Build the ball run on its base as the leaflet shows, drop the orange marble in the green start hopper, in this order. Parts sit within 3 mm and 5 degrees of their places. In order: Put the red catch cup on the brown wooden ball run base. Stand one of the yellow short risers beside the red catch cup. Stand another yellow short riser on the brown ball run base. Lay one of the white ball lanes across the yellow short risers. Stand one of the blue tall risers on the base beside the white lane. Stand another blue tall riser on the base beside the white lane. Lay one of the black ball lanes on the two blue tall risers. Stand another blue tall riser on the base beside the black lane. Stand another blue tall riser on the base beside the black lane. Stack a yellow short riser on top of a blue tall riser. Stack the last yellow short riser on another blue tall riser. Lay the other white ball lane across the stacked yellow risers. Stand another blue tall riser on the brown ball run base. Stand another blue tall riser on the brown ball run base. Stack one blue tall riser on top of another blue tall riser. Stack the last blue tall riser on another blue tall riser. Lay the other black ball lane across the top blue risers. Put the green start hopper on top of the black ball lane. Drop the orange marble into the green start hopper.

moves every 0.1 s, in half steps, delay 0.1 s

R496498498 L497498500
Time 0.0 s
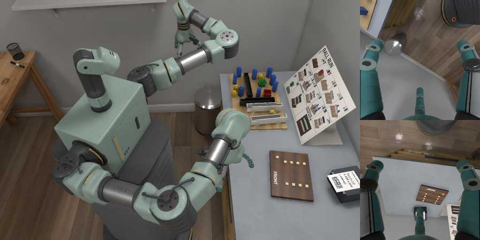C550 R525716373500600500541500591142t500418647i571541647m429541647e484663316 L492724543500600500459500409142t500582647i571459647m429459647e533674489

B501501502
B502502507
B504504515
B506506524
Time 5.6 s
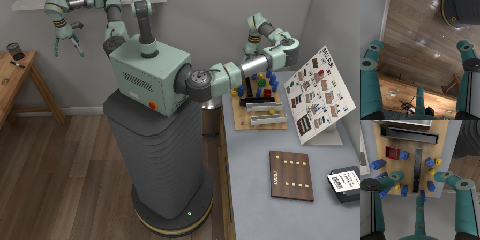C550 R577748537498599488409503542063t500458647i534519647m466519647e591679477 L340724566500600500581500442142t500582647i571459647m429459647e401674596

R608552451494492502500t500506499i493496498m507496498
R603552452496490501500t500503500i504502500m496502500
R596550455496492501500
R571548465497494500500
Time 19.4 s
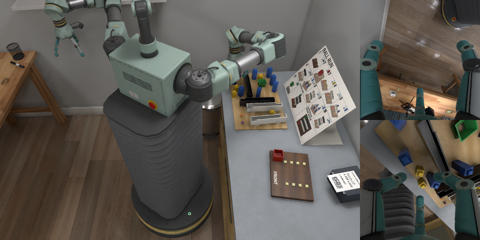C550 R559766545510599488544484411059t500463646i533519647m467519646e583684493 L340724566500600500581500442142t500582647i571459647m429459647e401674596

hold
R498520497t500506500i494497500m506497500
R496544495500498500500t500503500i498499500m502499500
R498568494t500507499i491495498m509495498
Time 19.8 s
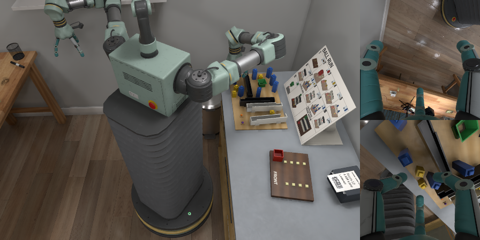C550 R558768545510599488544485411054t500465646i531518647m469517646e583684493 L340724566500600500581500442142t500582647i571459647m429459647e401674596

R499574496t500502500i497498500m502499500
R500570497t500504500i496498500m503498500
R499556496t500503501i497498501m502499501
R500534497t500504501m503498501
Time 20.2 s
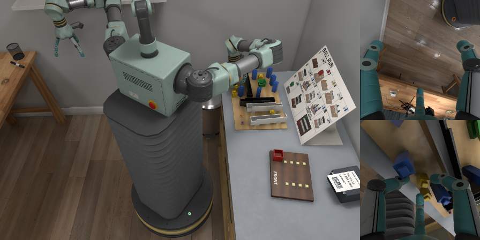C550 R558780544510599487544484412045t500470646i526515646m473515646e582692494 L340724566500600500581500442142t500582647i571459647m429459647e401674596

Rt500503500i497498500m503498500
Rt500508497i490494496m510495496
Rt500501500i499500500m502499500
hold
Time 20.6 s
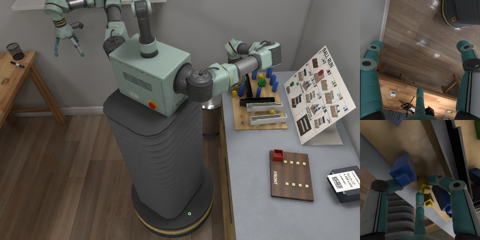C550 R558784544510599488544484412029t500476645i519511645m480511645e582696495 L340724566500600500581500442142t500582647i571459647m429459647e401674596

hold
Rt500503501i498499501m502499501
Rt500505500i496498500m504498500
Rt500506500i496497500
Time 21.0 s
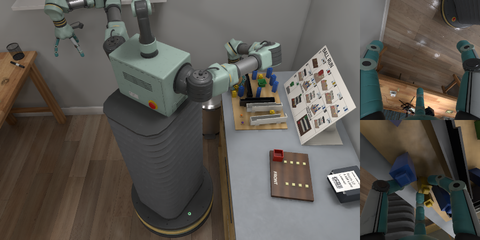C550 R558784544510599488544484412033t500475647i521512647m479512647e582696495 L340724566500600500581500442142t500582647i571459647m429459647e401674596

Rt500506500i495497500m504497500
Rt500505500i496497500m504498500
Rt500506500i499500500m500501500
Rt500506500m500501500
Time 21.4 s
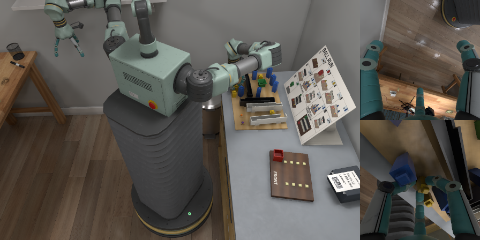C550 R558784544510599488544484412023t500482647i518510647m482510647e582696495 L340724566500600500581500442142t500582647i571459647m429459647e401674596

Rt500506499i500501499
Rt500506500
Rt500505500
Rt500505500
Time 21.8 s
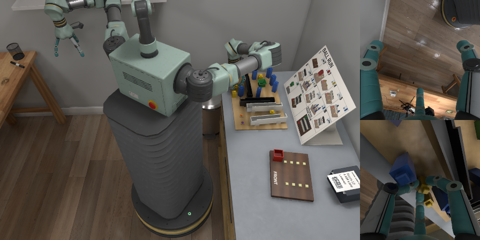C550 R558784544510599488544484412020t500490647i519511647m481511647e582696495 L340724566500600500581500442142t500582647i571459647m429459647e401674596

Rt500505500
Rt500503498i495497498m506497498
Rt500506495i489494495m512493494
Rt500505496i491495496m510494495
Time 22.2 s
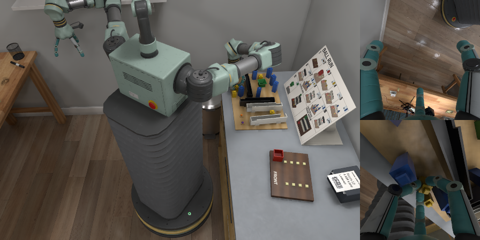C550 R558784544510599488544484412015t500494646i518510646m482510647e582696495 L340724566500600500581500442142t500582647i571459647m429459647e401674596

Rt500506497i490495496m510495495
Rt500506497i490495495m511495495
hold
hold
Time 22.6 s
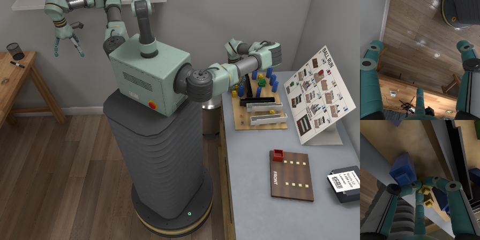C550 R558784544510599488544484412013t500495645i516509646m483509646e582696495 L340724566500600500581500442142t500582647i571459647m429459647e401674596

R500474497
R500448497
R500412497
R501390492501502502500
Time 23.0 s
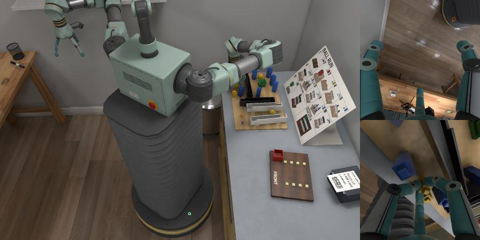C550 R558779544510599488544484412013t500495645i516509646m483509646e582693494 L340724566500600500581500442142t500582647i571459647m429459647e401674596

R509388471503512500500
R520402443506528501500
R531438410506544501500i489494494m513494494
R539468387507556502500t500508496i487493494m515494493
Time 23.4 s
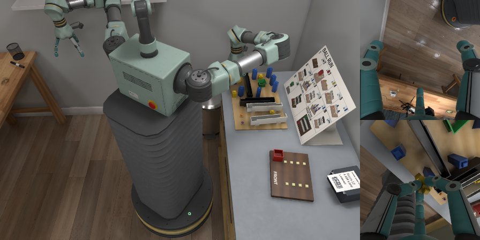C550 R561760537508599490532487406013t500495645i516509645m483509646e588680483 L340724566500600500581500442142t500582647i571459647m429459647e401674596

R545490375507562502500t500509495i486492493m516493492
R545498371507566502500
R545498371507566502500
R543498372505566504500
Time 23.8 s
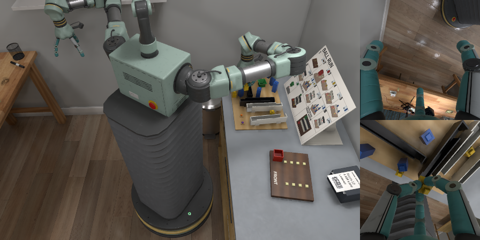C550 R568759518504600492499492400012t500495645i516508645m483509646e595681465 L340724566500600500581500442142t500582647i571459647m429459647e401674596

R546498373505566504500
R546498373504566505500
R545498371502566503500
R543498372501564504500
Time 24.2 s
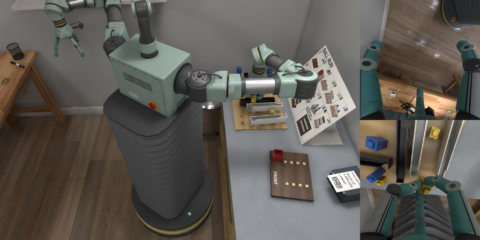C550 R575759496499600495460495408012t500495645i516508645m484509646e597685437 L340724566500600500581500442142t500582647i571459647m429459647e401674596

R543500372501564504500
R544500374500564507500
R546498373499566506500
R546498373498566507500
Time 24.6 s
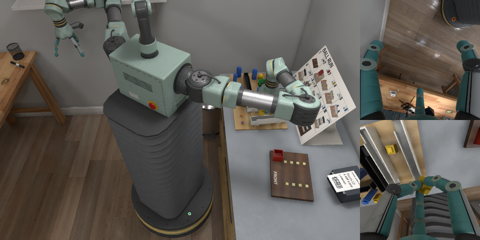C550 R583759474493600497428493431012t500495645i516508645m484509646e591687409 L340724566500600500581500442142t500582647i571459647m429459647e401674596

R543498372498566507500
R543498372498564507500e426516398
R544498374496564508500e427518410
R544498374496564508500t500508495i485493492m516492492e430522425
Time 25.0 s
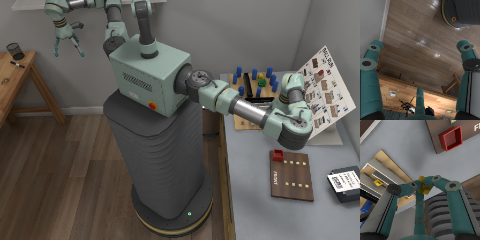C550 R591759452488599500407489464012t500495645i516508645m484509646e578690388 L340724566500600500581500442142t500582647i571459647m429459647e402674596

R544498374494564509500
R543502375493564508500
R538520383493560508500
R535542398493552508500
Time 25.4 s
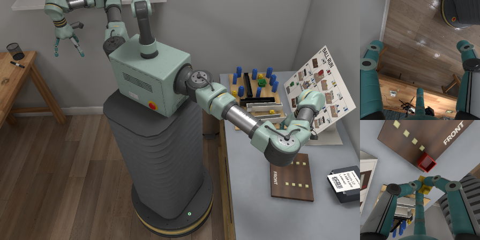C550 R599759430483599502401483503012t500495645i516508645m483508646e566692375 L340724566500600500581500441142t500582647i571459647m429459647e402674596

R522570432494534505500e486518491
R511588465497516502500
R503584490
R499568498
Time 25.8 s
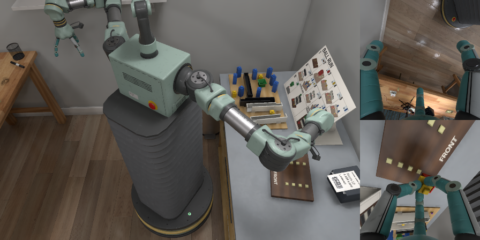C550 R602772419480598504405480522012t500495645i516508645m483508646e562695372 L340724566500600500581500442142t500582647i571459647m429459647e402674596

R497538500
R499516498
R499502498
hold
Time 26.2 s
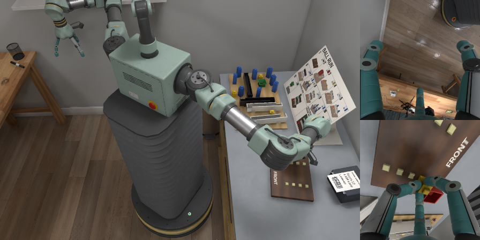C550 R603779419481598503404480522012t500495645i516508645m483508646e564696374 L340724566500600500581500442142t500582647i571459647m429459647e402674596

Rt500507496
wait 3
R497498500
hold
hold
R498496501
R497498502502502499500
R497500502
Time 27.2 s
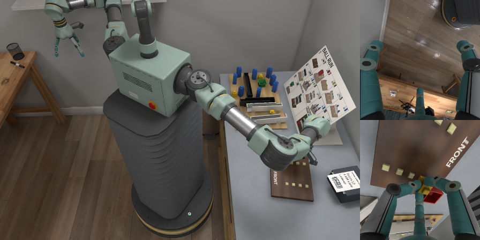C550 R602779419481598503404480522012t500495645i516508645m483508646e564696374 L340724566500600500581500442142t500582647i571459647m429459647e402674596

R497504500
R499506498
R499508498
R499508498
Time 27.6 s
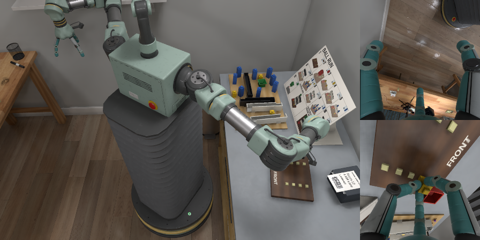C550 R602780419481598504405481523012t500495645i516508645m483508646e564697374 L340724566500600500581500442142t500582647i571459647m429459647e402674596

R497508500
R497508500
R496510498
hold
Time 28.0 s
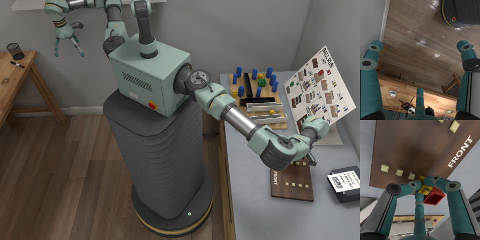C550 R602781420481598504405481523012t500495645i516508645m484508646e564697374 L340724566500600500581500442142t500582647i571459647m429459647e402674596

hold
Rt500506498i487494494m515495493
Rt500507497i485493493m516494492
Ri485493492
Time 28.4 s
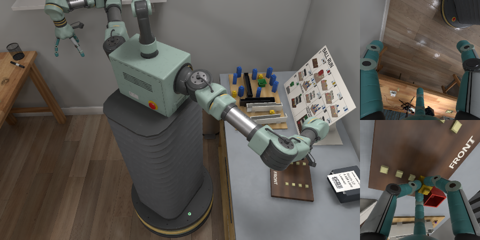C550 R602782419481598504405481523012t500494645i516507645m484508646e564697374 L340724566500600500581500441142t500582647i571459647m429459647e402674596

Rt500505497i488495494m512495494
R497498500t500502499i496498498m504498498
Rt500499500i501500500m499500500
Rt500498500i502501500m498501500
Rt500497500i503502500m497502500
Rt500496500i503503500m497503500
Rt500481500i509507500m491506500
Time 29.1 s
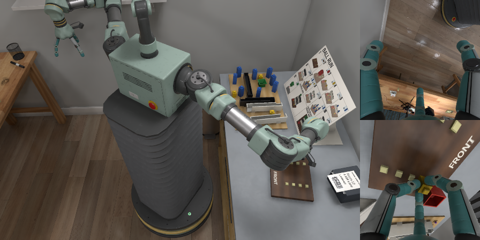C550 R602782419481598504405481523017t500492645i519508645m481509646e564697374 L340724566500600500581500442142t500582647i571459647m429459647e402674596

Rt500482501i507506501m494505501
Rt500487501i504504501m498503501
R499492498i499500501m502500501
R499472498i497499500e494504495
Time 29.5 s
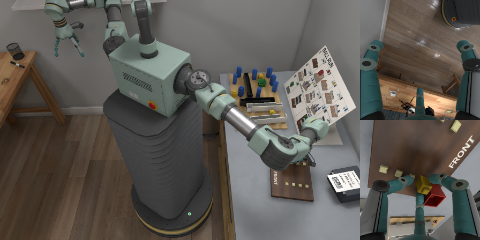C550 R602782420481598504405481523040t500474646i526514646m475514647e564697374 L340724566500600500581500442142t500582647i571459647m429459647e402674596

R498448504i497499500
R498432534499502498500
R495428565498504497500
R494448601498506497500
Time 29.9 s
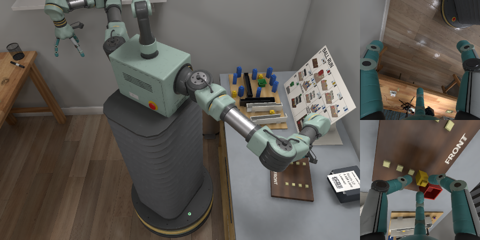C550 R602775421482598504405481523037t500474647i523513646m477513647e563697373 L340724566500600500581500442142t500582647i571459647m429459647e402674596

R495470622496508495500
R495486635496510495500
R493492636498510494500
R492492635499510496500
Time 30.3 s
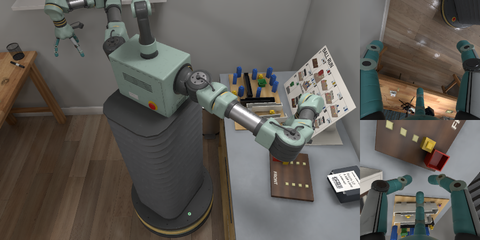C550 R602768441485599503405484528037t500474647i523513646m477513647e573694382 L340724566500600500581500442142t500582647i571459647m429459647e402674596

R492492635499510496500
R492492635499510496500
R493492636499510496500e563466624
R493492636499510496500e555468630
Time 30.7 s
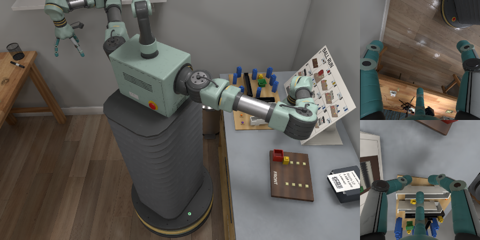C550 R601768465487599502407487534036t500474647i523513646m477513647e586689400 L340724566500600500581500442142t500582647i571459647m429459647e402674596

R493492636499510496500e548472633
R495494635498510494500e537476636
R495492635500510493500
R493490636500510493500
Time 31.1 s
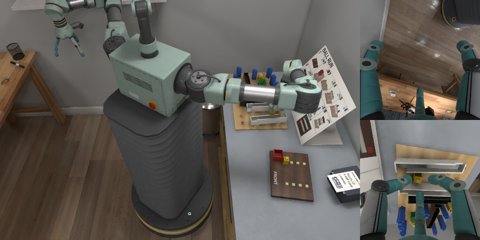C550 R600767489490600501409490539036t500474647i523513646m477513647e595684422 L340724566500600500581500442142t500582647i571459647m429459647e402674596

R492490635501510494500
R492492635499510496500
R493494634499510496500
R493494636499510496500
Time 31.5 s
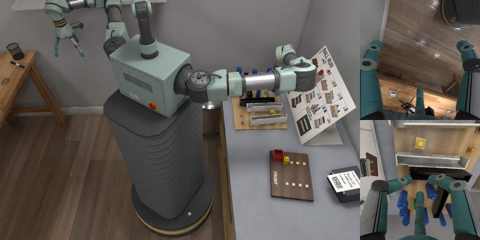C550 R599766513494600501411494545036t500474647i523513646m477513647e597682446 L340724566500600500581500442142t500582647i571459647m429459647e401674596

R495492635501510494500
R495492635501510494500
R493492634500510493500
R492492632500510493500
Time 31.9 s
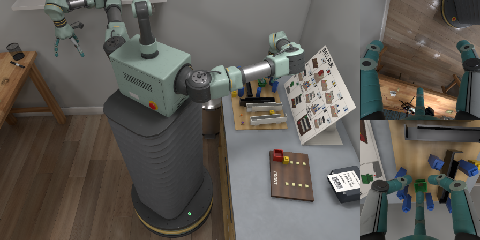C550 R598765537496600500414497550036t500474647i523513646m477513647e594683470 L340724566500600500581500442142t500582647i571459647m429459647e401674596

R492494625501508494500
R494508594500506497500
R496522560500504497500
R500522524
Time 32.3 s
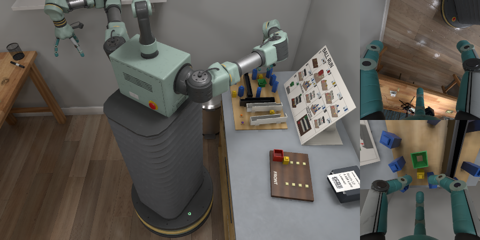C550 R597764559499600500416499555036t500474647i523513646m477513647e584686492 L340724566500600500581500442142t500582647i571459647m429459647e401674596

hold
hold
hold
hold
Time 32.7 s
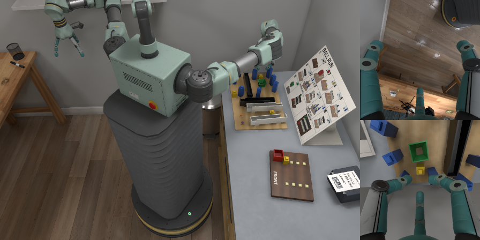C550 R597768563500600500417500556036t500474647i523513646m477513647e581689497 L340724566500600500581500442142t500582647i571459647m429459647e401674596

hold
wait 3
R501498494
hold
hold
